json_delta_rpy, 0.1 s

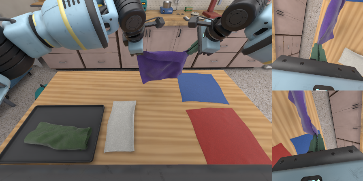R 612 -246 1122, 56 12 -82, 83 -5 56, 3. L 609 -14 1121, 56 -15 -81, -83 -4 -56, 3. Base. Head 0 49. Camera 169 0 1357, 66 0 -75, 0 -100 0

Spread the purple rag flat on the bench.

{"right": {"position": {"x": 0.0, "y": 7.3, "z": -0.1}, "grip": 0.05}, "left": {"position": {"x": 0.0, "y": 7.2, "z": -0.2}, "grip": 0.05}, "base": {"forward": -0.7, "left": -7.6, "turn_left": 0.0}}
